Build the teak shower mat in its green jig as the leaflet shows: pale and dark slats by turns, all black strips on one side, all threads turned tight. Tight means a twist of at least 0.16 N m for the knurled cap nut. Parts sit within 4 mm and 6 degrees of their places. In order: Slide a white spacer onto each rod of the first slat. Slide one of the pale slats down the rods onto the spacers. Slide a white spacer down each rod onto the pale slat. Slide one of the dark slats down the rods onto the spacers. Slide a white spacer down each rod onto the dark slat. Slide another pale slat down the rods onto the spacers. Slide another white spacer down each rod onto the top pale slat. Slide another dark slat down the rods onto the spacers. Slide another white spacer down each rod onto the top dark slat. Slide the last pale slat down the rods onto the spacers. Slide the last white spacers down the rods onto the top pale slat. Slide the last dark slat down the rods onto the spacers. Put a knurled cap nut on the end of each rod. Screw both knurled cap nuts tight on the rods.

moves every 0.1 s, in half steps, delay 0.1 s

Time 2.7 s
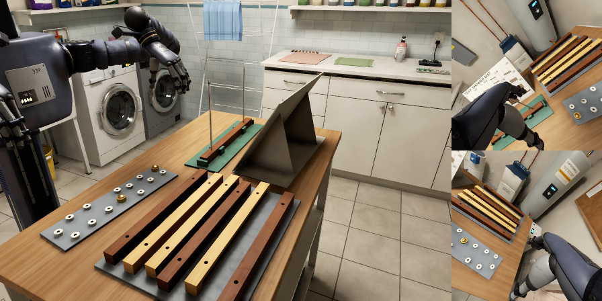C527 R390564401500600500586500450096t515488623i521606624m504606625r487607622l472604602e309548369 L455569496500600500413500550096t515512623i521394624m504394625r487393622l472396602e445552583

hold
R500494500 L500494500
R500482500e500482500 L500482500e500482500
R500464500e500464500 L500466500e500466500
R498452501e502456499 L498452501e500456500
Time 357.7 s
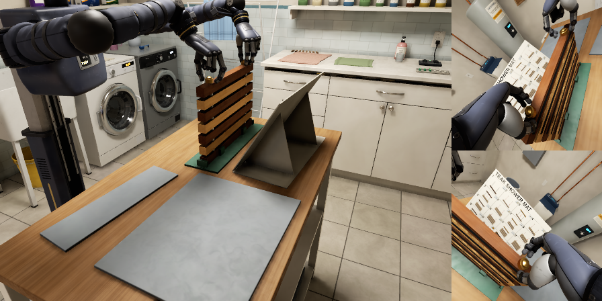C527 R489562500499600499599500485035t515521624i524571625m506572625r490540565l478539560e425522431 L520562563500600501442499581035t515478624i524429626m507428625r490461565l479461559e450530635

R501500497502412499500e470526458 L501500497497410499500r500499501
R502500499502410499500 L502500499498410501500e506494489
R500500500502408499500 L500500500500408500500
R499500498502408499500 L499500498500406500500
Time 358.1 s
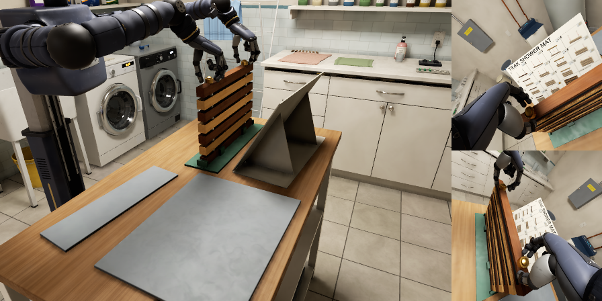C527 R489562500500600499586501551035t515521624i524571625m506572625r490540566l478539560e420528424 L520562563500600500403500526035t515478624i524429626m507428625r490460566l479461559e451527633

R501500497502408499500 L501498497500406500500
R502500499500408500500 L502502499501408502500e528472432
R503502501500412500500 L500504500501412502500
R501504502500422500500 L499504503501420502500
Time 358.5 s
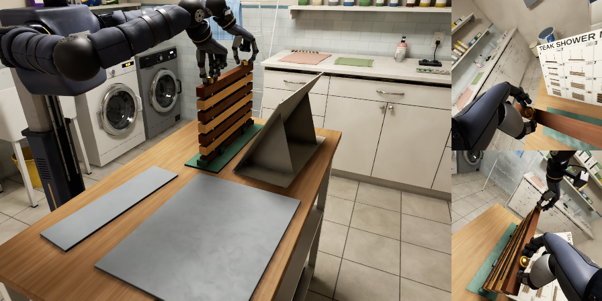C527 R489562499500600499533501595035t515521624i524571625m506572625r490540566l478539560e426534430 L521562563500600499410500457035t515478624i524429626m507428625r490460566l479461559e457523619

R498504501500452500500 L498504501501450502500
R498502501500482500500
hold
hold
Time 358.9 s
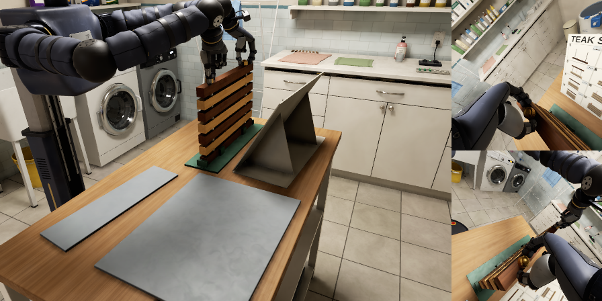C527 R489563500500600500503500600035t515521624i524571625m506572625r490540566l478539560e429535434 L521563563500600500426500432035t515478624i524429626m507428625r490460566l479461559e458523614

hold
hold
Rt500507500i500492500m500493500 Lt500493500i500506500m500508500
Rt500502500i500499500m500499500 Lt500489500m500511500
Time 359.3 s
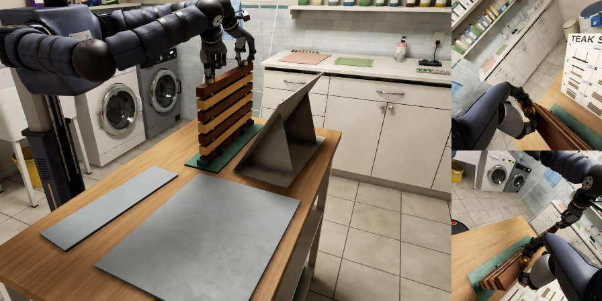C527 R489563500500600500503500600035t515521624i524571625m506572625r490540566l478539560e429535434 L521563563500600500426499432034t515478624i524429626m507428625r490460566l479461559e458523614

Rt501508499i499496499m500497499r500500499l501500499 Li500507500m500506500
Rt501511498i499495499m500495499r500500497l501500497 Lt500500501i500506499m500504499
Rt501512498i499494499m500494499 Lt500498499i500503499m499502499
Rt501509498i500495499m500495499r500500497l501500497 Lt501493498i499503499m499505498r500500497l500500498
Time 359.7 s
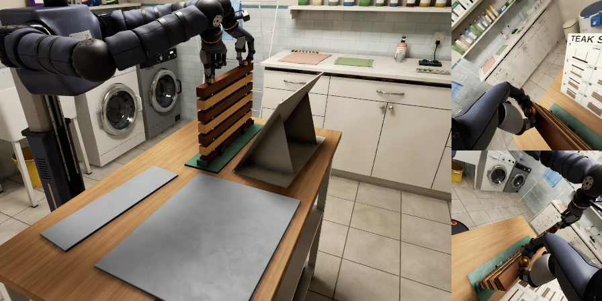C527 R489563500500600500503500600020t516530624i523565625m506566625r490540564l479539558e428535434 L520563563500600500426500432021t515472625i524436626m507436626r490460566l479461559e458523614

Rt500509498r500500497l501500498 Lt501491497i499503499l501500497
Rt500509497i500495499l500500498 Lt501490497i499505499m500506498r500500497
R501500502500516500500t500512497i499493499m500495499r500500497l500500498 L500498500500514500500r500500497l501499497
R501500502500546500500l500500498e476490469 L500498500500546500500r500500497e486496540
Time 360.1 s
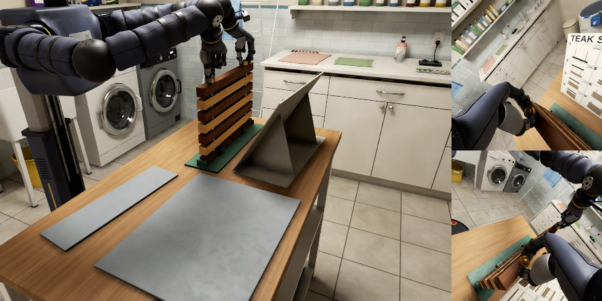C527 R489563500500600500505500600019t516530624i524564625m506565624r490540561l479539555e428535433 L520563563499600500425499434019t515470624i523437625m506437625r490460562l479461557e458523615

R500500500500572500500t501512497r500501497l500501498 L500500500500572500500r500500497l500500498
R498500501500584500500t502513496m500495498l500501498 L498500501500586500500r500500497l500500498
R498500501500590500500r500501498l500501498 L498500501500592500500t500490497i499506498l500500498
R500500500500592500500t503513496r500501499 L500500500498594501500t500488497i499507498m500506498r500499498l500499498e469514562
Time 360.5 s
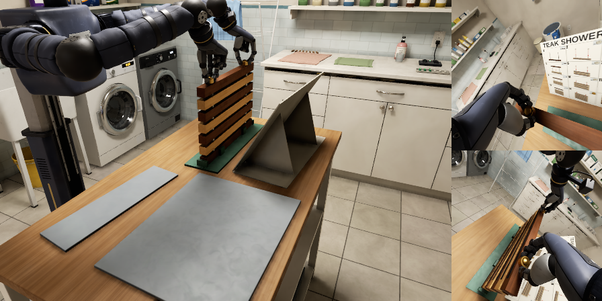C527 R489563500500600499557501582018t514531624i524563625m507564625r490541558l478540552e421531425 L520563563499600501401499484018t516470624i524436626m506438625r491460559l479460553e453525628

R502502499500592500500 L500500500498594501500t500487497i499508498m500507498
R502500499500592500500e509486511 L500500500497592499500r499499499l500499499
R502500499500590500500r499501499l500501499 L500500500498590501500m500507497r499499499l500499499
R503502501500588500500 L500500500498588501500
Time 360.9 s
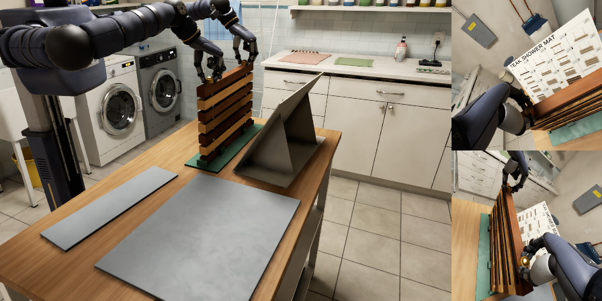C527 R489563500499600500596501527018t515530624i524563625m507564625r490541557l478541551e422526427 L520563563500600501414499552018t516470624i524437626m506438626r490459557l479459552e449529636

R502500499500588500500 L500500500500590500500
R502500499500588500500e538470560 L500500500500590500500t499487496r500499499
R504500498498586501500 L500500500500586500500
R502500499498576501500 L500500500500576500500
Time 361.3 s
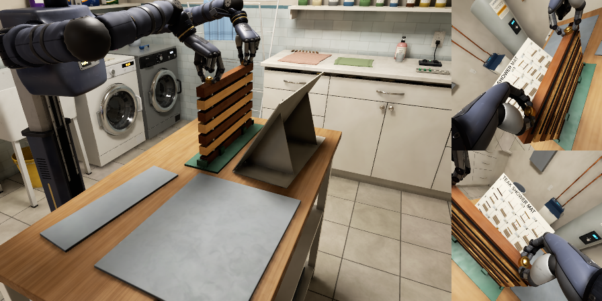C527 R489563500500600501592500462018t515530624i524563625m507564625r490542556l478542551e430521439 L520563563500600500466499594018t515470624i524437626m506438625r490458556l478459551e453533628

R501500497498546501500e520492539 L499500498500546500500
L499500498t500489497i499506498m500506498r500499500
R499500498 Lt500491497i499505498m500504498
Rt504513496r500501500 L498500501500500500500t501490497m500505498
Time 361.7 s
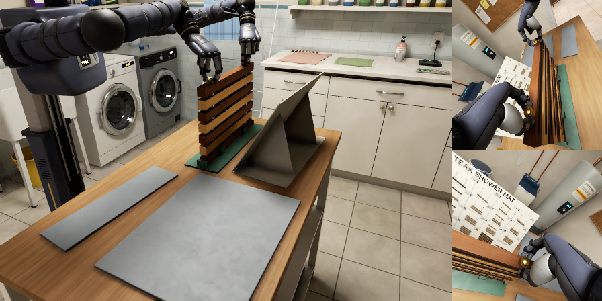C527 R489563500500600500578500438018t515530624i523563625m507564625r490542556l478542551e433520444 L521563563500600500493500600018t514470624i524437626m507438625r490457556l478459551e456533624

Lt501489497m499506498
Lt501487496i499506498
Rt503510498i499496499m499497499 Lt501490497i500505499m500505498
Rt501503500i500499500m500499500 Lt500497499i500502499m501502499
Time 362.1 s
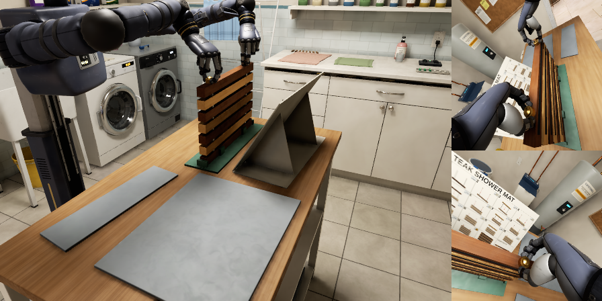C527 R489563500500600500578499438018t516530624i524563625m507564625r490543556l478542551e433520444 L521563563500600500493500600018t514470624i523437625m506438625r490457556l478459551e456533624

Rt500499500i500501500m500501500 Lt500501500i500499500m501499500
Rt500498500i500502500m501502500 Lt500502500i499498500m500498500
Rt500498500i500504500m500504500 Lt500503500i500497500m500497500
Rt500497500i500505500m500505500 Lt500504500i500496500m500496500
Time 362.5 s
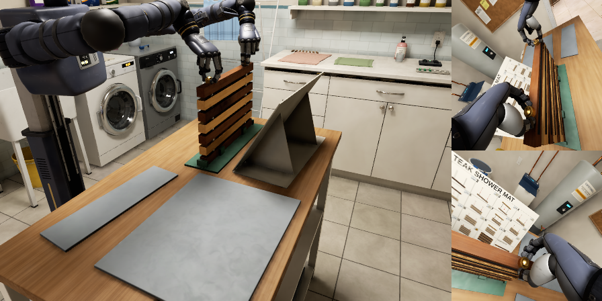C527 R489563500500600500578500438024t515526624i523565625m507566625r490543556l478542551e433520444 L520563563500600500493500600023t514473624i523435625m507435625r490457556l478459551e456533624

Rt500495500i500506500m500505500r500498503l501498504 Lt500506500i500494500m500493500r500502503l500501501
Rt500495500i500505500m500504501r500497504l500499503 Lr500503504l500502505
Rt500497500r500498506l501498506 Li500497500r500502506l500501504
Rt500499500l500500503 Lt501501500l500501503
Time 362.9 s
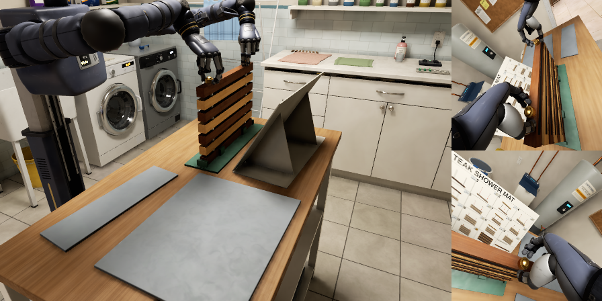C527 R489563500500600500578500438035t515521624i524571625m507571625r490540560l478540555e433520444 L521563563500600500493500600035t514478624i523429625m507429625r490460560l478460555e456533624

R500500500500496500500l500500503 L500498500500494500500l500500502
R500498500500472500500r500500502l500500502 L500498500500468500500r500500502
R498494501500444500500r500500502 L500496500502438499500r500500502l501500502e477490548
R497494499500428500500r500500502 L497496499500420500500r500500502
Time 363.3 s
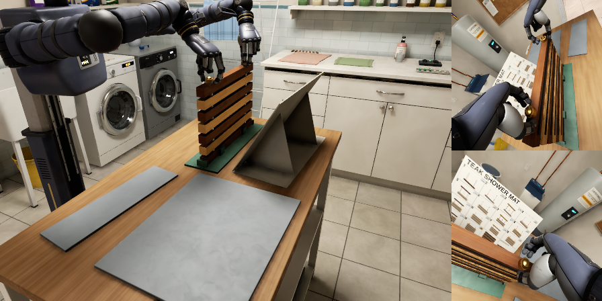C527 R490563500500600499590500456035t515521624i524572625m507571626r490540564l478540558e430521439 L521563563500600501469499595035t515478624i523428625m507428625r490460564l478460557e453532629

R497498499502420499500r500500502l501500501e463512442 L496496500499412498500r500500502l501500502
R499500498503418501500 L497498499500408500500
R499500498500418500500 L501500497498408501500r500500501
R501500497502418499500l500500501 L502500499498406501500
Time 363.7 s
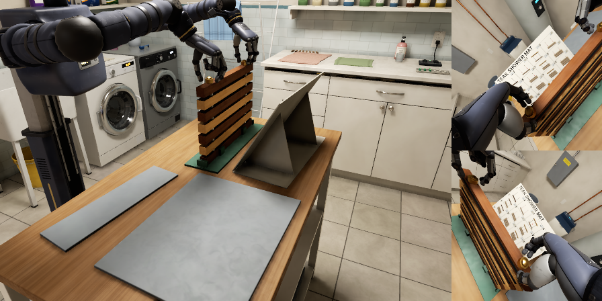C527 R489562500500600499599500517035t515521624i524572625m507571626r490540566l479540559e423524428 L520562563500600501416499554035t515479624i523428625m507428625r490460566l479460559e449528636

R502500499503414501500 L500500500500404500500
R500500500501410502500 L499498498500400500500
R500500500502408499500 L502500499500396500500
R502502499502410499500 L502502499502398499500e533480424
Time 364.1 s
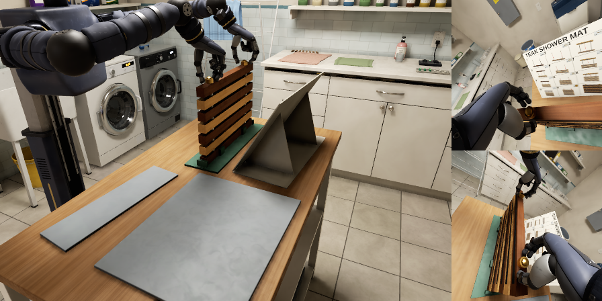C527 R489562500500600499566501575035t515521624i524572625m507571626r490540566l478540560e421531425 L520562563500600499402500481035t515479624i523428625m507428625r490460566l479460559e454525627

R502504499502420499500 L502504499503410501500
R500504500502438499500 L500502500501432502500
R501502502500468500500 L498504501501464502500
R499500503
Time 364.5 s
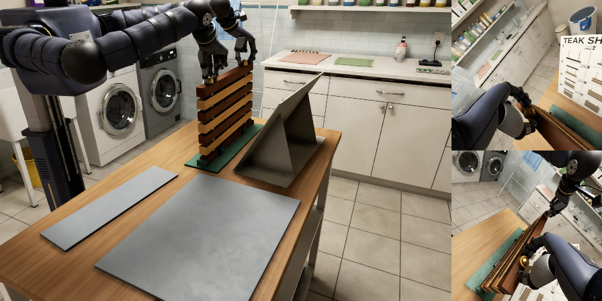C527 R490563500500600500527500596035t515521624i524572625m507571626r490540566l478540560e425535430 L521563563500600500423500436035t515479624i523428625m507428625r490460566l479460559e458523615

Rm500501500
hold
L499500498500500500500
Rt500503500i500497500m500497500 Lt500499500i500502500m500503500
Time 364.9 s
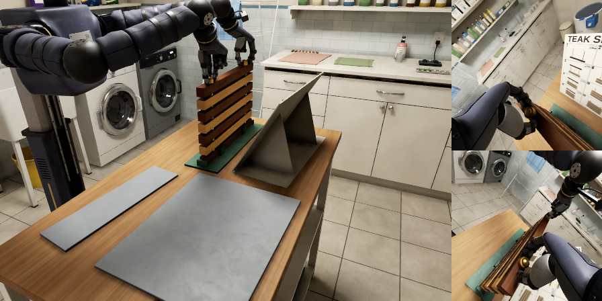C527 R489563500500600500527500596035t515521624i524572625m507572626r490540566l478540560e425535430 L521563563500600500423500436035t515479624i523428625m507428625r490460566l479460559e458523615

Rt500511500i500489500m500488500 Lt500490500i500510500m500511500
Rt500504500i500498500m500498500 Lt500489500i500511500
Rt501511498i499495499m499495498r500500498l501500498 Li500505500m500506500
Rt501518494i499491497m499492496r500500497 Lt500500499m500501499
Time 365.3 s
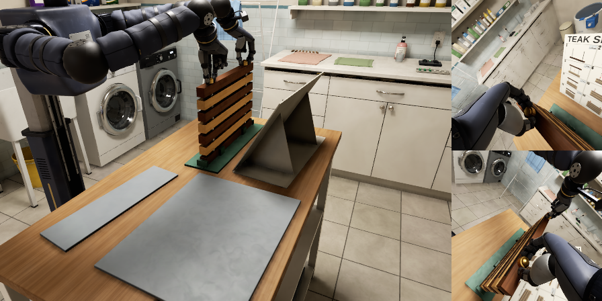C527 R489563500500600500527500596023t515528624i523566625m506566625r490540565l479540559e425535430 L521563563500600500423500436020t515472625i524437626m507437626r490460566l479460559e458523615

Rt502521493i499489497m499489496l501500497 L500500500t501492497i499504498m499505497r500500498l500500499
Ri499490497r500500497 Lt502484495i499508497m499509496r500500497l500500497
Rm500494498r500500497l500500498 Lt502481494i499509497m499510496
Rl500500498 L500498500500502500500t502483495r500500497l501500498
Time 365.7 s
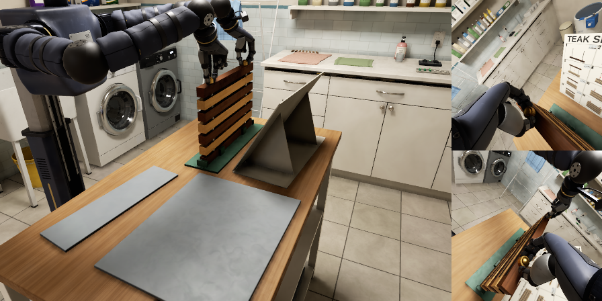C527 R489563500500600500527500596017t515531623i524564625m506561624r490540562l479540556e425535430 L521563563500600500423500436018t515471623i524438625m506438625r490460563l479460557e458523615

R501498502500522500500i499490497r500500497l500500498e491490489 L500498500500516500500t501488497i499506499m500507498r500500497l501499498
R501498502500550500500 L501498502500534500500l501499498
R499500503500570500500r500501497l500501498 L499498503500550500500r500500497l500500498
R499498503500582500500 L498500501500560500500l500500498e481502549
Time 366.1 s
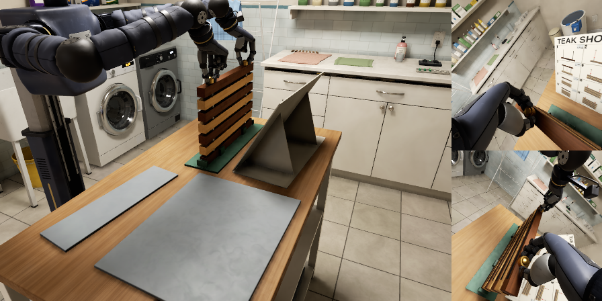C527 R489563500500600500557500582016t514531623i524564625m506562624r490540559l479540554e422532426 L521563563499600501410500456018t516471624i524438625m506438625r490460560l479460554e456524620

R499498503499586498500 L498500501500562500500r500499497l500500498
R501500502499588498500t504519494r500501498l500501498 L501500502498564501500t500487496i499506498m500507497l500499498
R501500502500588500500e512464519 L500500500498564501500t498486496i499507498
R501498502500588500500 L500500500500564500500t497484495i499508497m500508496r499499499l500499499
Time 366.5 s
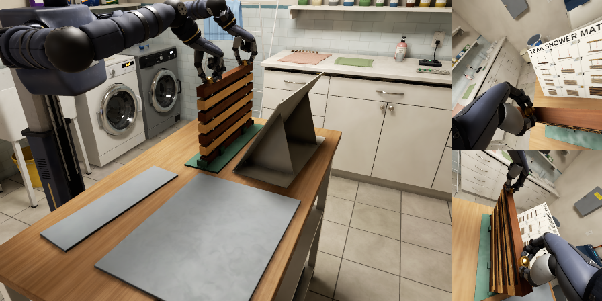C527 R489563500500600500595500530016t514531624i524563625m506562624r490541556l478541551e421525426 L521563563499600501400499502017t519470624i524438625m506438625r490459557l479459552e452526631

R501498502500590500500r500502499 L500500500500564500500t495482494i498509497m500509496
R503500501498590501500 L501498502498564501500r500499499
R503500501498590501500t508519494m500492497e540474566 L501500502498564501500t493483494r500499499e491510519
R502498499498590501500 L501500502499564498500t492483494
